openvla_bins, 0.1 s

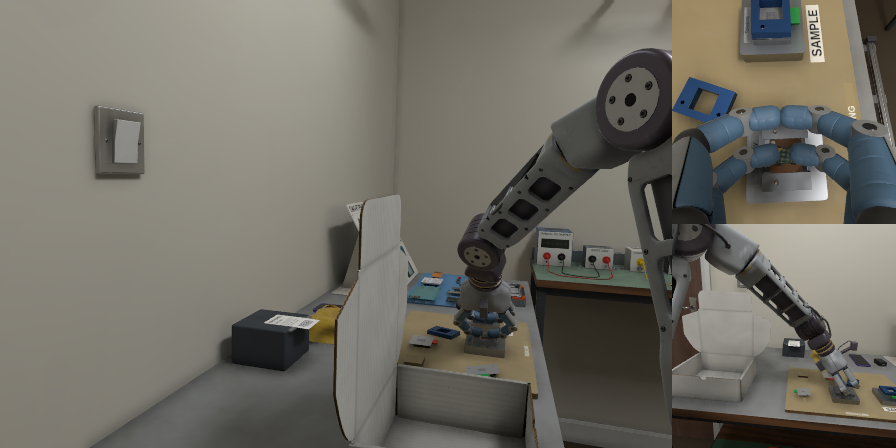R 308 214 1045, 20 73 65, 94 4 -33, 0, tips 18 -9 130, 18 4 130, -18 12 131, -18 -12 131. Camera 360, 2 -99 -10

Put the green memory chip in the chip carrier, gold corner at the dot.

128 128 128 128 128 128 5 128 125 128 128 133 129 128 131 129 128 126 128
